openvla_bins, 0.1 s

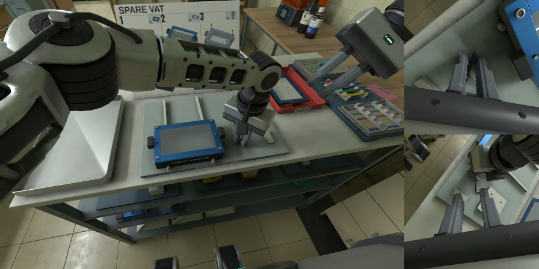R 240 -99 343, -60 59 54, -74 -67 -9, 24. L 111 14 479, 0 64 77, -81 -45 38, 14. Base. Head -10 50. Camera 412, 0 -64 -77

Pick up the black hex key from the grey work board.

128 128 128 128 128 128 57 128 128 128 128 128 128 0 128 128 128 128 128
